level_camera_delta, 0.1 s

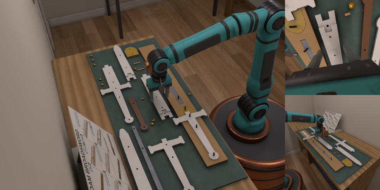R 22 1101 1096, 0 100 0, -94 0 -33, 68. Base. Camera 1167, -4 70 71, 100 5 0

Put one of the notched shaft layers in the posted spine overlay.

R500517500500501500500 B500500500
